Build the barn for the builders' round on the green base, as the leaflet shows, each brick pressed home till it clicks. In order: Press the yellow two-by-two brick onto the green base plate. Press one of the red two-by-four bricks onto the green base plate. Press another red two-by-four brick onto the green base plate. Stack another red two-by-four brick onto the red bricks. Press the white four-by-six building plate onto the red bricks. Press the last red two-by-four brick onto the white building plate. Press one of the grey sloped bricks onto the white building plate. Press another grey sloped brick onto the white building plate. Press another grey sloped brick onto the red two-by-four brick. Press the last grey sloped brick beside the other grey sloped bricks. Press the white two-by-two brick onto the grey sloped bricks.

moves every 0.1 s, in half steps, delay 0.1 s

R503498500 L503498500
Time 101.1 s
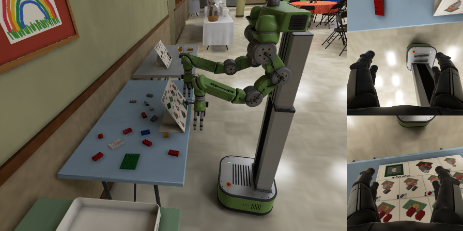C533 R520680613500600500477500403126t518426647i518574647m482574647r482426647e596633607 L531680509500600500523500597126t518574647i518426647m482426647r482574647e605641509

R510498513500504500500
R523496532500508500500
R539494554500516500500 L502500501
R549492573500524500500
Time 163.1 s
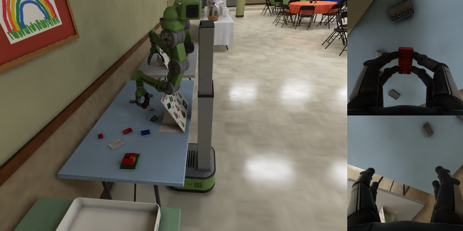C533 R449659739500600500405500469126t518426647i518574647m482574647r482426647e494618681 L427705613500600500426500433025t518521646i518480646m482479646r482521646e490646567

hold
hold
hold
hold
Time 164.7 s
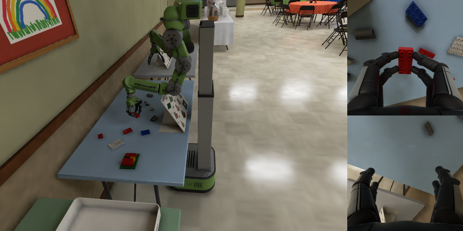C533 R450659740500600500405500469126t518426647i518574647m482574647r482426647e494618681 L418699567500600501446501416025t518521646i518480646m482479646r482521646e495645562

L493506387497478500500
L497506385499480502500
L503504384499480502500
L507504385497478500500
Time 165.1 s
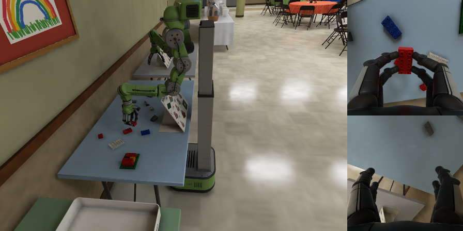C533 R450659740500600500405500469126t518426647i518574647m482574647r482426647e494618681 L416701542500600501461501408025t518521646i518480646m482479646r482521646e491645560

L510506388497478498500
L512506386498480499500
L513506385497482500500
L513506388497482500500i500535481m500532485r500468485
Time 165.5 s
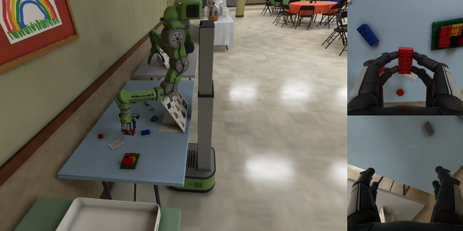C533 R450659740500600500405500469126t518426647i518574647m482574647r482426647e494618681 L418702517500600502476502403025t518521646i518480646m482479646r482521646e485644555

L511510396497484500500
L510514408497486500500
L507520427497490500500
L507526444498492499500
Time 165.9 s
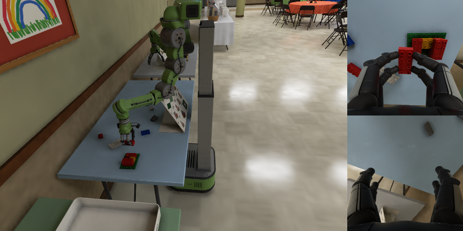C533 R450659740500600500405500469126t518426647i518574647m482574647r482426647e494618681 L420704495500600501488501401025t518521646i518480646m482479646r482521646e478642545

L506530467
L504528485497496500500
L501516498
L502504501
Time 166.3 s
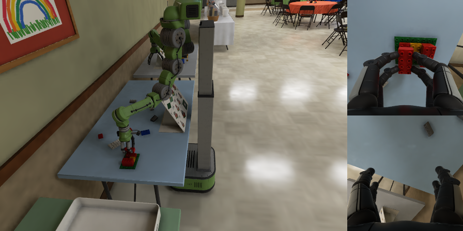C533 R450659740500600500405500469126t518426647i518574647m482574647r482426647e494618681 L421711486500600501492501400025t518521646i518480646m482479646r482521646e475641540

hold
hold
hold
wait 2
L502500501
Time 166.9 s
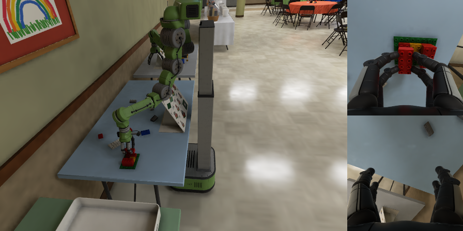C533 R450659740500600500405500469126t518426647i518574647m482574647r482426647e494618681 L421712486500600500493500400025t518521646i518480646m482479646r482521646e476642541

hold
L502498501
L502498501
hold
L503502502
L505506504
L505510504
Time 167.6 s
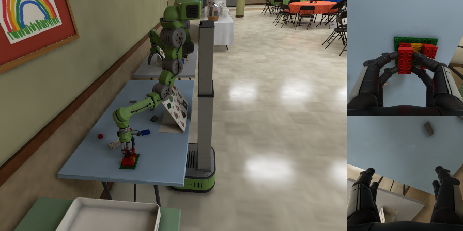C533 R450659740500600500405500469126t518426647i518574647m482574647r482426647e494618681 L421712487500600500493500400025t518521646i518480646m482479646r482521646e476642541

L503514502
L502516501
L502514501
L503510500
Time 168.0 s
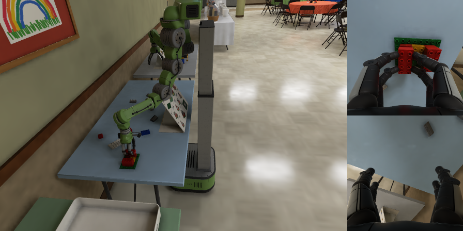C533 R450659740500600500405500469126t518426647i518574647m482574647r482426647e494618681 L422716488500600500493500400025t518521646i518480646m482479646r482521646e476642541

L501506498
L502506501
L502508501
L503512502
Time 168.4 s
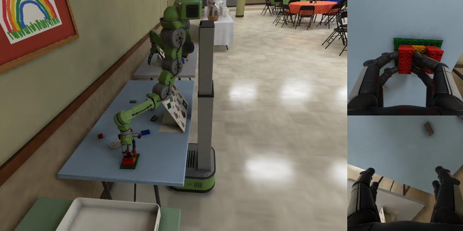C533 R450659740500600500405500469126t518426647i518574647m482574647r482426647e494618681 L421717487500600500493500400025t518521646i518480646m482479646r482521646e476642541

L505516504
L505522504
L506526505
L506528505i500534484m500532485r500467484
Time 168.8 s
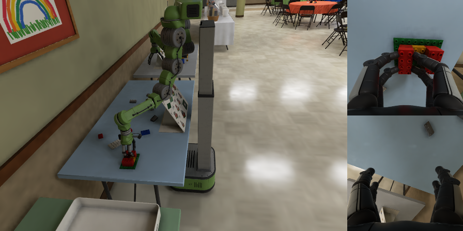C533 R450659741500600500405500469126t518426647i518574647m482574647r482426647e494618681 L421718487499600499493499400025t518521646i518481645m482480645r482521646e476642541

L506530505
L505522504
L505508504
L503504502
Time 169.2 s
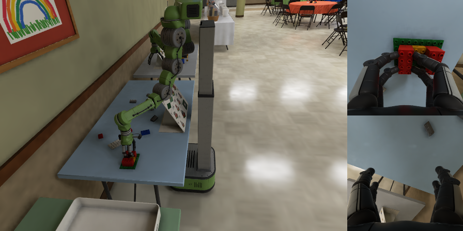C533 R450659741500600500405500469126t518426647i518574647m482574647r482426647e494618681 L421718487500600499493499400025t518521646i518481645m482480645r482521646e476642541

hold
L504504501
hold
hold
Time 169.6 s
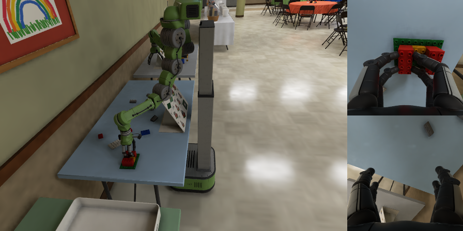C533 R450659740500600500405500469126t518426647i518574647m482574647r482426647e494618681 L421718487500600500493500400025t518521646i518480646m482480645r482521646e476643541

L504502501t500488496i500519493m500517494r500482494
L504500501t500499500i500501500m500501500r500499500
L504498501t500501500i500499500m500499500r500501500
L503494502t500501500i500499500m500499500r500501500
L502484501t500501500i500499500m500499500r500501500
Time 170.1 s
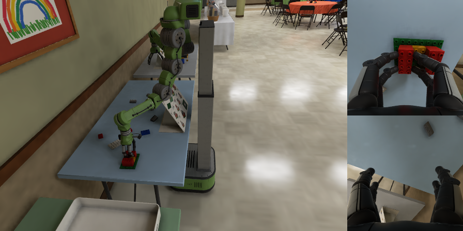C533 R450659740500600500405500469126t518426647i518574647m482574647r482426647e494618681 L422718488500600500493500400029t518523646i518478646m482478646r482522646e476643541

L501472498t500502500i500498500m500498500r500502500
L501466498t500507500i500491500m500493500r500508500
L502470501r500507500
L500482500i500494500
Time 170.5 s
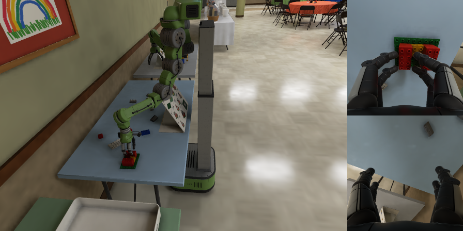C533 R450659740500600500405500469126t518426647i518574647m482574647r482426647e494618681 L422713488500600500493500400036t518527646i518475646m482475646r482526646e476642542

L503494500
L503498500m500499500
hold
Lm500499500r500501500
Lt500506502i500494502m500493502r500507502
Lt500516504i500480504m500479504r500520504
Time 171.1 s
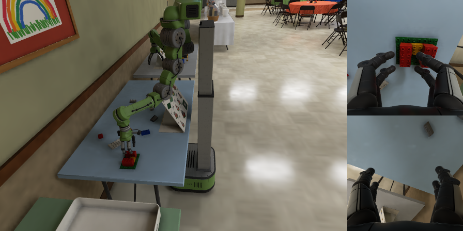C533 R450659740500600500405500469126t518426647i518574647m482574647r482426647e494618681 L422711488500600500493500400046t518531646i518469647m482470646r482531646e477642542

Lt500534502i500470502m500468502r500532502
Lt500535499i500468499m500469499r500532499
Lt500524496i500475496m500476496r500524496
Lt500511497
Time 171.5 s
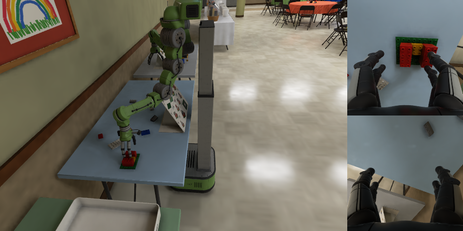C533 R450659740500600500405500469126t518426647i518574647m482574647r482426647e494618681 L422711488500600500493500400107t518564650i518440650m482439649r482561650e477642542

hold
hold
Lm500499500
L499496502t500494500i500503500m500503500r500497500
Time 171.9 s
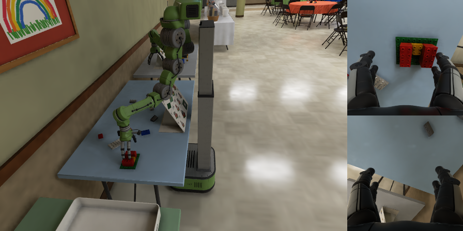C533 R450659740500600500405500469126t518426647i518574647m482574647r482426647e494618681 L422711488500600500493500400126t518575647i518426647m482427646r482573647e477642542

L493484509500492500500t500488500i500508500m500509500r500491500
L481472521500482500500t500488500i500512500m500512500r500488500
L461484543500470500500t500491500i500511500m500512500r500489500
L442506563502460501500t500494500i500511500m500512500r500489500
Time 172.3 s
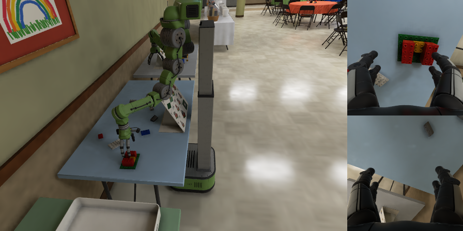C533 R450659740500600500405500469126t518426647i518574647m482574647r482426647e494618681 L419707490500600500499500400113t518563647i518435647m482435647r482565647e476642542

L429524576502448501500t500495500i500511500m500512500r500489500
L425532578500442500500t500495500i500511500m500512500r500489500
L429534576500444500500t500494500i500511500m500512497r500489499
L435532568500448503500t500493500i500511495m500512492r500489494
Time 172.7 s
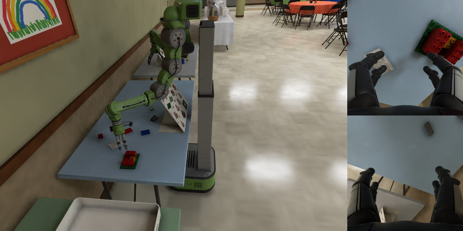C533 R450659740500600500405500469126t518426647i518574647m482574647r482426647e494618681 L404712506501600500536500407091t518556647i518448647m482450647r482551647e470642545

L445530559500458503500t500492499i500511490m500509491r500488489
L455526546502470501500t500491498i500505494m500505493r500494493
L468524533500480503500t500491494i500504494m500502496r500497495
L481520521500486503500t500491491i500502496
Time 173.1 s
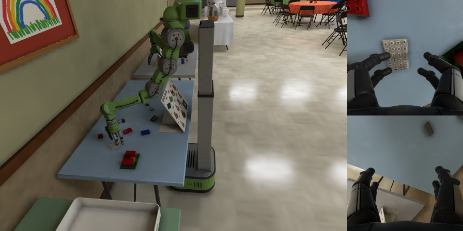C533 R450659740500600500405500469126t518426647i518574647m482574647r482426647e494618681 L392719519501600500564499423068t518546646i518462639m482463638r482537638e461640547

L493512509t500495494i500502497r500499498
Lt500496497i500501500m500501500
Lt500498502i500505499m500506499r500495499
Lt500501501i500500499m500500499r500501500
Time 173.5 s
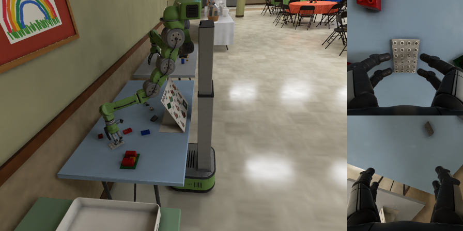C533 R450659740500600500405500469126t518426647i518574647m482574647r482426647e494618681 L389722522500600500569500427056t518537638i518464636m482464636r482535636e459639547

Lt500500497i500499500m500499500r500501500
L503502500500498500500
L503508500
L501518498m500499500
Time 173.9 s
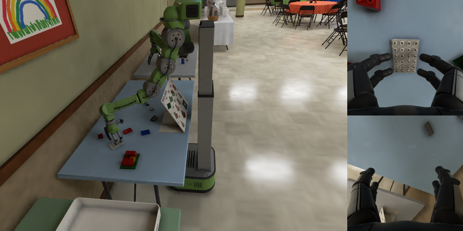C533 R450659740500600500405500469126t518426647i518574647m482574647r482426647e494618681 L389722522500600500569500428055t518536636i518465636m482465636r482535635e459639547

L501526498
L501524498
L503518500
L503512500
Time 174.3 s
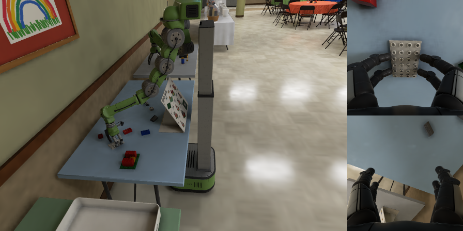C533 R450659740500600500405500469126t518426647i518574647m482574647r482426647e494618681 L389727521500600500569500428055t518536636i518465636m482464636r482535635e457638547

L503510500
hold
L504508501500500500500
hold
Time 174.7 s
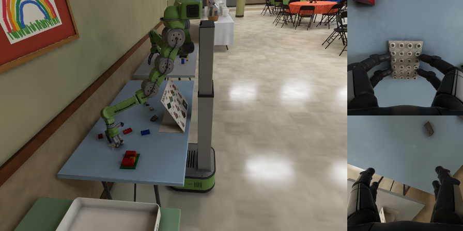C533 R450659741500600500405500469126t518426647i518574647m482574647r482426647e494618681 L389728521500600500569500428055t518536636i518465635m482464635r482536635e456638546

Lr500500501
Lt500498500i500502500m500502500r500498500
Lt500495499i500506499m500507499r500493499
Li500507499r500492499
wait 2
L506490499i500506499m500506499r500493499
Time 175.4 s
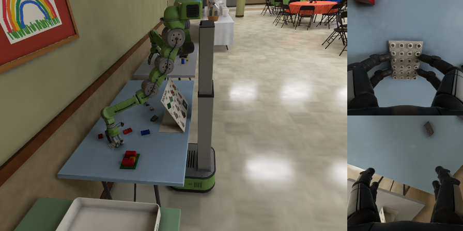C533 R450659740500600500405500469126t518426647i518574647m482574647r482426647e494618681 L388728521499600500569500428053t518535635i518466635m482466635r482535635e456638546

L507470498500498500500t500495499i500507498m500507498r500492498
L507444491500490500500i500509498m500509498r500491498
L519432479500482500500t500494498i500510497m500510497r500490497
L535432456500474500500
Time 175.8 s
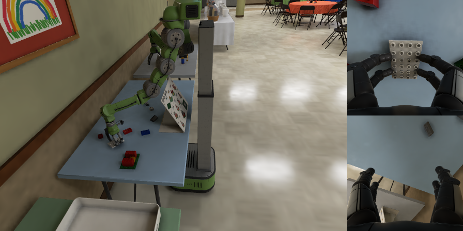C533 R449659740500600500405500469126t518426647i518574647m482574647r482426647e494618681 L389722521500600500571500430053t518534635i518466635m482466635r482534635e460639547

L551442436501468498500
L560460422501464498500
L563476415501460498500
L566484412501458498500
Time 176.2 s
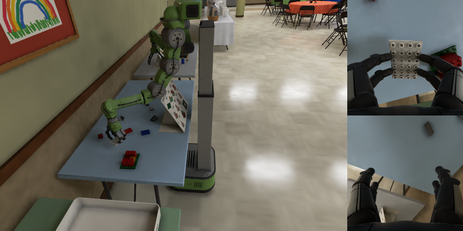C533 R450659740500600500405500469126t518426647i518574647m482574647r482426647e494618681 L399710508499600500586501448052t518534635i518466635m482466635r482534635e467641545

L566490414500460497500
L559496419498466499500t500493498i500511497m500511497r500489497
L555500428498472499500
L546510442498478499500
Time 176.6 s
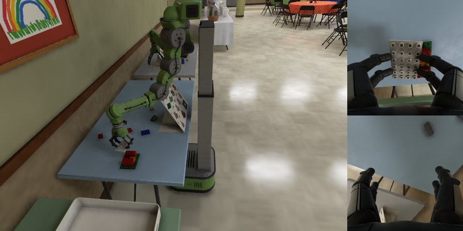C533 R450659740500600500405500469126t518426647i518574647m482574647r482426647e494618681 L413708489499600501597501475052t518534635i518466635m482466635r482535635e471641540

L535520456498482499500
L520524475500488500500
L509524489500492500500
L504516498
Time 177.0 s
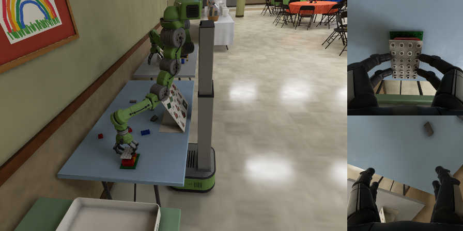C533 R450659740500600500405500469126t518426647i518574647m482574647r482426647e494618681 L420712479500600501599501489052t518534635i518466635m482466635r482535635e473640535

hold
hold
hold
L503502500
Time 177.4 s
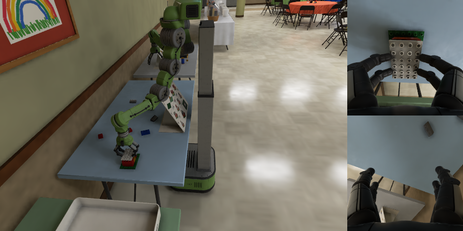C533 R450659740500600500405500469126t518426647i518574647m482574647r482426647e494618681 L420714479500600501600500491052t518534635i518466635m482466635r482535635e472641535

L504504501
hold
L502502501
L502506501
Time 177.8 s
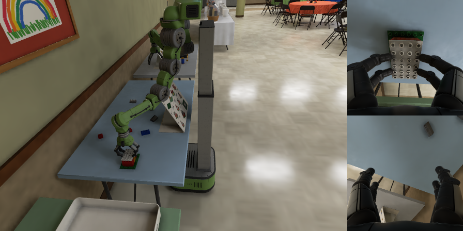C533 R450659740500600500405500469126t518426647i518574647m482574647r482426647e494618681 L421714479500600501600500491052t518534635i518466635m482466635r482535635e473641535

L503508500
L503508500
L502510501
L503516502
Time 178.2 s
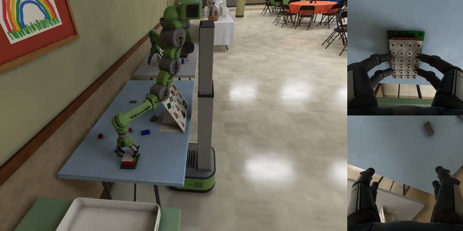C533 R450659740500600500405500469126t518426647i518574647m482574647r482426647e494618681 L421716479500600500600500491053t518534635i518466635m482466635r482535635e472641535

L505522504
L506530505
L508536506
L509542507
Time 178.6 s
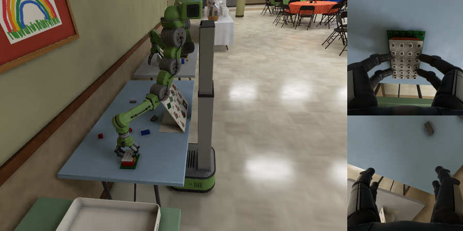C533 R450659741500600500405500469126t518426647i518574647m482574647r482426647e494618681 L421716479499600500600501491053t518535634i518466634m482466634r482535634e472640535

L509548507
L510548510502500494500
L510546510502500491500
L510544510500500497500
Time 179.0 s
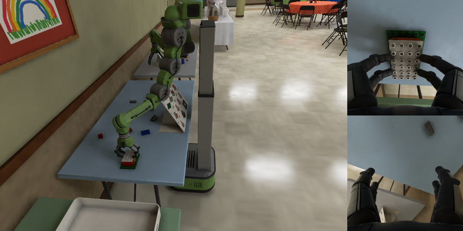C533 R451659741500600500405500469126t518426647i518574647m482574647r482426647e494618681 L421717479500600499600500491054t518535633i518466633m482466633r482535634e472640534

L511544509498500503500
L511544509502500504500
L511542509507500503500
L509542507511500499500
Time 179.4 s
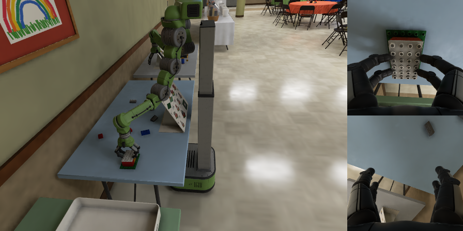C533 R451659741500600500405500469126t518426647i518574647m482574647r482426647e494618681 L421717479498600497600502491054t518535632i518465633m482465634r482535633e473641535

L507542508511500493500t500496502i500508500m500508499r500493500
L505530507504500495500
L505518507498500499500
L505510504t500493499i500509497m500510498r500490498
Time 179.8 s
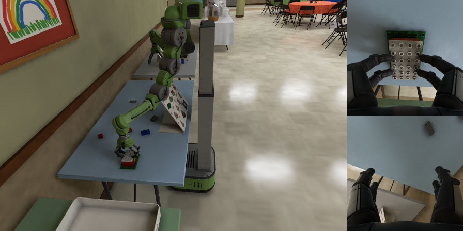C533 R450659741500600500405500469126t518426647i518574647m482574647r482426647e494618681 L421717479499600501600501491054t518535633i518465634m482465633r482535633e472640534

L502502501501500498500
L502500501
hold
hold
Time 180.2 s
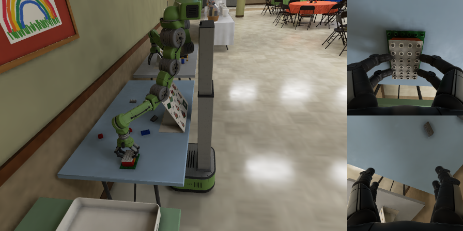C533 R450659740500600500405500469126t518426647i518574647m482574647r482426647e494618681 L421717479500600500600500491053t518535634i518465634m482465634r482535633e472641535

L503498502t500495498i500507498m500507498r500493498
L502496501t500498499i500503499m500503499r500498499
L501494498t500501501i500500501m500500501r500501501
L501492498t500501502i500499502m500499502r500502502
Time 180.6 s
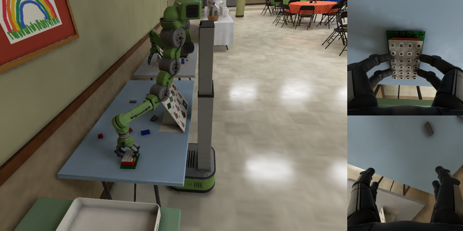C533 R450659740500600500405500469126t518426647i518574647m482574647r482426647e494618681 L421717479500600501600500491054t518535634i518465634m482465634r482535633e473641535

L503486500t500503504i500497504m500497504r500503504
L503480502t500505508i500493509m500494509r500506509
L502468501t500506509i500494509m500494509r500505509
L502460501i500496507m500496507r500504507
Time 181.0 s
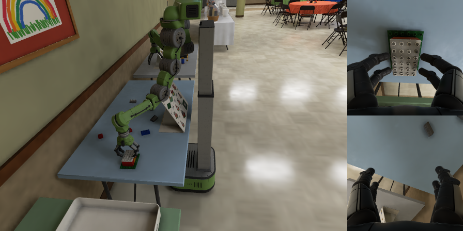C533 R450659740500600500405500469126t518426647i518574647m482574647r482426647e494618681 L421713479500600501600500491064t518539641i518459641m482460641r482541641e473641535

L502474501t500501503i500499503
hold
L501498498
Lt500501500
